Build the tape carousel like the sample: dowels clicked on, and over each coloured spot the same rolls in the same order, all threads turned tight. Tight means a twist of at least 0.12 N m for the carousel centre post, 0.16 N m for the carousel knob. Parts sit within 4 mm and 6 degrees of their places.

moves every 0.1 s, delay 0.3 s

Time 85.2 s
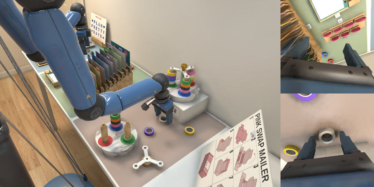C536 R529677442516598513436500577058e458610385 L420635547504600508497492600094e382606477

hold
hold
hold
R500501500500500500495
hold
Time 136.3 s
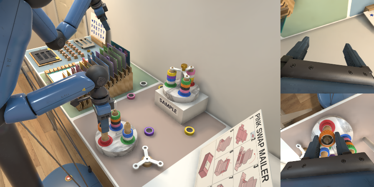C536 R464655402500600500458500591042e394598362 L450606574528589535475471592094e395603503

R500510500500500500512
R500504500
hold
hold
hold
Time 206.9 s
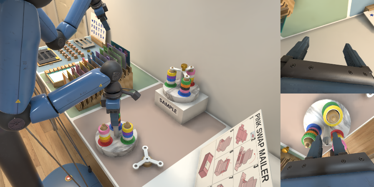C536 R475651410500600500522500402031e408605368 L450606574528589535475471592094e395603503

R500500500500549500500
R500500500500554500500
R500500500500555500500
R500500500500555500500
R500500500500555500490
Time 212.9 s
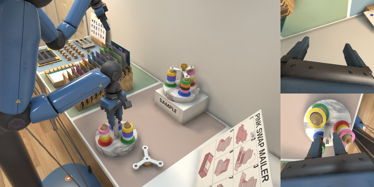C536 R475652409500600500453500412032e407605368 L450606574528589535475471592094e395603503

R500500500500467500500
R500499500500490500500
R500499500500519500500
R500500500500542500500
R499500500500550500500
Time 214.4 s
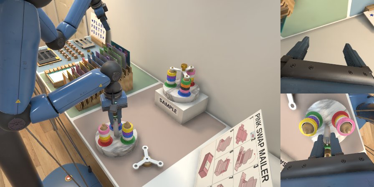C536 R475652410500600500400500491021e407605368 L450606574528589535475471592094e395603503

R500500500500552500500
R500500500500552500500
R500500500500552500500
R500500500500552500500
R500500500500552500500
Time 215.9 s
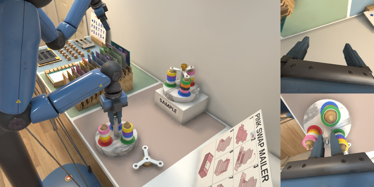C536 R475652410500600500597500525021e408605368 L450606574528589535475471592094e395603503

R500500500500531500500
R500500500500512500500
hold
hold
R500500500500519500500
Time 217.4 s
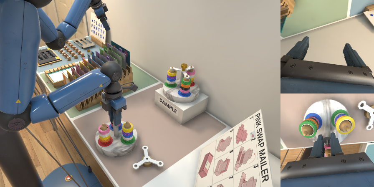C536 R475652410500600500568500426029e408605368 L450606574528589535475471592094e395603503

R500499500500453500500
R500499500500453500500
R500500500500453500500
R500500500500453500500
R500500500500452500500
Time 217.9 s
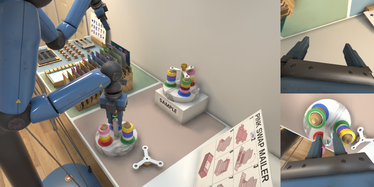C536 R475652410500600500600500500031e408605368 L450606574528589535475471592094e395603503

R500500500500453500500
R499500500500453500500
R499500500500453500500
R500500500500453500500
R500499500500453500500
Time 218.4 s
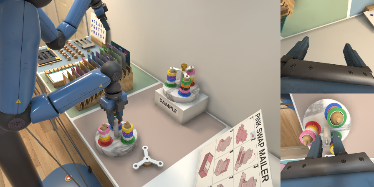C536 R475652410500600500562500579031e407605368 L450606574528589535475471592094e395603503

R500499500500456500482
R500500500500471500500
R500500500500491500500
R500500500500516500500
R500500500500536500500
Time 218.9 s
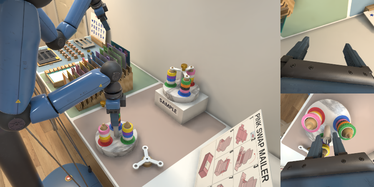C536 R475652410500600500488500599022e407605368 L450606574528589535475471592094e395603503

R500500500500545500500
R500500500500547500500
R500500500500547500500
R500500500500548500500
R500500500500548500500
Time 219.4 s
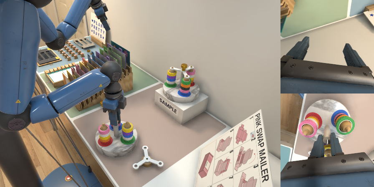C536 R475652410500600500546500589021e408605368 L450606574528589535475471592094e395603503

R500500500500547500500
R500500500500547500500
R500500500500544500500
R500500499500528500500
hold
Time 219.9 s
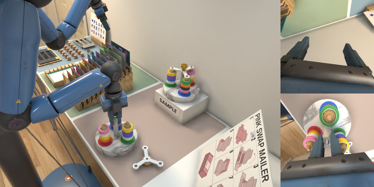C536 R475652410500600500598500521021e408605368 L450606574528589535475471592094e395603503

hold
R500500500
R500500500500502500510
hold
hold
hold
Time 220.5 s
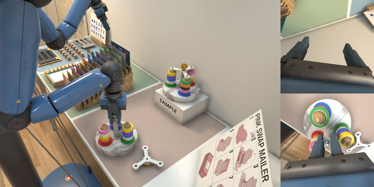C536 R475652410500600500600500497021e408605368 L450606574528589535475471592094e395603503

hold
hold
R500500500500496500500
R500500500500478500500
R500499500500460500500
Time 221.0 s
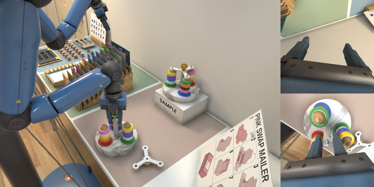C536 R475652410500600500600500496031e408605368 L450606574528589535475471592094e395603503

R500499500500452500500
R500500500500450500500
R500500500500450500500
R500500499500450500500
R500500499500449500500
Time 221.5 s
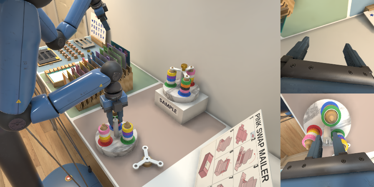C536 R475652410500600500579500562031e408605368 L450606574528589535475471592094e395603503

R500500500500453500500
R500500500500471500500
R500500500500490500500
hold
hold
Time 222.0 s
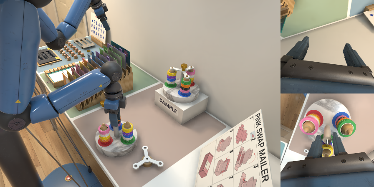C536 R475652409500600500508500600031e407605368 L450606574528589535475471592094e395603503

R502484499
R506470498500501500503
R516476495500504500500
R527491490500507500504
R537502483500509500500
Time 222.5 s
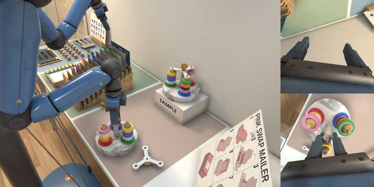C536 R476645409500600500507500600031e409606370 L450606574528589535475471592094e395603503

R543508478500510500506
R543509472500510500500
R541507467499510500500
R537506463499510499500
R533506461499509499503
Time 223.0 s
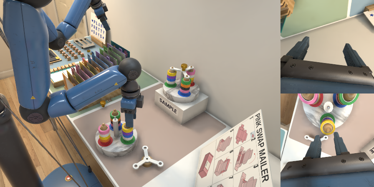C536 R496646399500600501524499597037e421610382 L450606574528589535475471592094e395603503

R527513465499508500500
R520522472500506500500
R511533483
R504539494499501499500
R500534499
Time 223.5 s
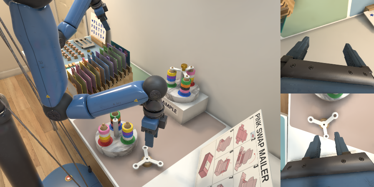C536 R512653380499600501539499592040e435612386 L450606574528589535475471592094e395603503

R499525500
R499513500
R500504500
hold
hold
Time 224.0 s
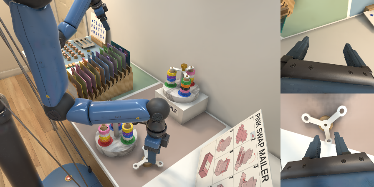C536 R513668378500600500540500592040e433612386 L450606574528589535475471592094e395603503

R500509500500500500489
R499518500500500500487
R500515500
R500508500
hold
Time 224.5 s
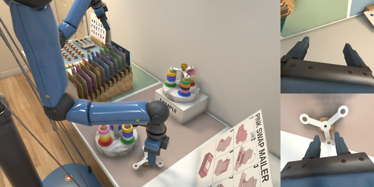C536 R513672378500600500539500592040e433612386 L450606574528589535475471592094e395603503

hold
R500500500500500500482
hold
hold
hold
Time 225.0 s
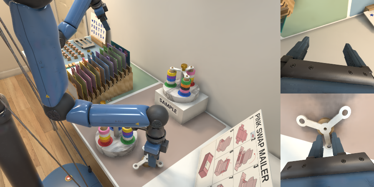C536 R513675378500600500540500592014e433612386 L450606574528589535475471592094e395603503

R500500500
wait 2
R500487500
R500471500
R500459500
R500452500
R499449501500500499500
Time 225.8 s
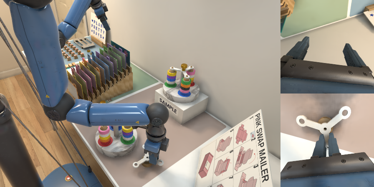C536 R513668378500600500540500592013e433612386 L450606574528589535475471592094e395603503

R498451503500500498500
R494461509500500495500
R488472517501500493500
R479485528
R471496535501500500500
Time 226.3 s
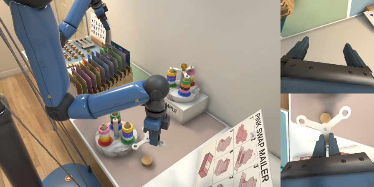C536 R512643380505600500539498592013e434612386 L450606574528589535475471592094e395603503

R466501537501500502500
R463501535502500503500
R460499530
R460499525502500502500
R468502518501500503500
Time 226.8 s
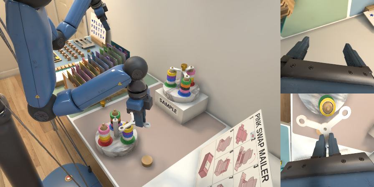C536 R496639398507600501540496592013e419610382 L450606574528589535475471592094e395603503

R478505511499500504500
R489508505499500504500
R496509502499500503500
R499506501499500502500
hold
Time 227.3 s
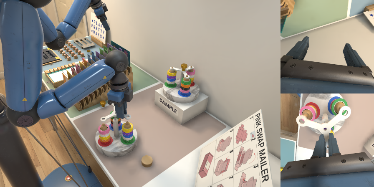C536 R481641407502600501540499592013e412608374 L450606574528589535475471592094e395603503

hold
hold
hold
R500502500
R500504500
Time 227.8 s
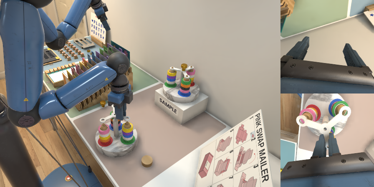C536 R481643407500600500540500592013e412608374 L450606574528589535475471592094e395603503

R500505499
R500505499
R499505500
R499505500
R500505500
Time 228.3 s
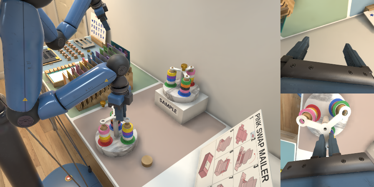C536 R481645407500600500540500592013e411608374 L450606574528589535475471592094e395603503

R500505500
R500505500
R500505500
hold
hold
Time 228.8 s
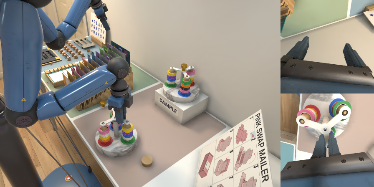C536 R481648407500600500540500592013e411607374 L450606574528589535475471592094e395603503

R500499500500500500513
hold
hold
hold
hold
hold
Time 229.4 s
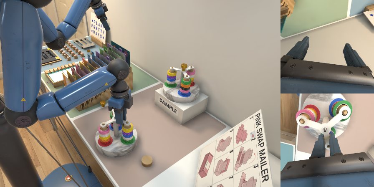C536 R481648407500600500540500592026e411607374 L450606574528589535475471592094e395603503

R496486506501500499500
R493474514501499498500
R490479519501495498500
R490490521502491499503
R493496516502486499500
R496498510501482499504
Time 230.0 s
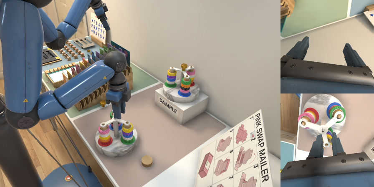C536 R478641412502600501537498593026e413608371 L450606574528589535475471592094e395603503

R497500508501481500500
R497500508501482500506
R497500508501482500500
R496500509501481500500
R496500510501482499500
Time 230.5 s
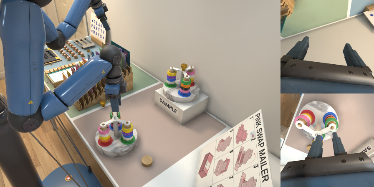C536 R476640419503600504506496600032e415608369 L450606574528589535475471592094e395603503

R495501510501482499503
R494502511502482499500
R494502512502481499500
R494502513502481499500
R494502514502482499504
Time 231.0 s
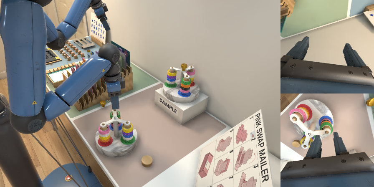C536 R473640424502600507470494595035e417608368 L450606574528589535475471592094e395603503

R493502515502482499500
R492502516502482499500
R493503515502482498500
R493503515501482498503
R492502515501482499500
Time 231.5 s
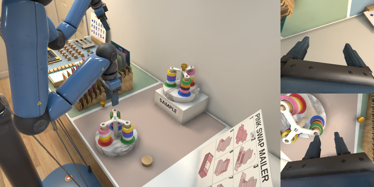C536 R469642432501599511439492579039e421609367 L450606574528589535475471592094e395603503

R493502515502481499500
R493503515502481499500
R493502515502482499503
R492502515502482499500
R492503515502482499500
